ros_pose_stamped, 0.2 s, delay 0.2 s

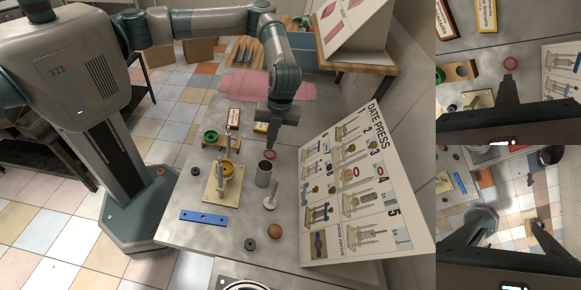R 468 -391 1243, 0 0 -100, 0 -100 0, 128. L 600 293 903, 0 0 -100, 91 41 0, 0. Base. Camera 774 -206 1473, -42 51 -75, 80 61 -3
right_pose: {position: {x: 0.4681, y: -0.3914, z: 1.2428}, orientation: {x: -1.000, y: 0.000, z: 0.001, w: 0.001}}
right_gripper: {position: 0.1280}
left_pose: {position: {x: 0.5998, y: 0.2933, z: 0.9030}, orientation: {x: -0.544, y: -0.839, z: 0.002, w: 0.000}}
left_gripper: {position: 0.0000}
base: {forward: 0.0000, left: 0.0000, turn_left: 0.000}

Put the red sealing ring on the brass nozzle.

right_pose: {position: {x: 0.4679, y: -0.3914, z: 1.2426}, orientation: {x: -1.000, y: 0.000, z: 0.000, w: 0.001}}
left_pose: {position: {x: 0.5987, y: 0.3192, z: 0.8528}, orientation: {x: -0.544, y: -0.839, z: 0.000, w: -0.002}}
left_gripper: {position: 0.0003}
base: {forward: -0.0002, left: 0.0000, turn_left: 0.000}
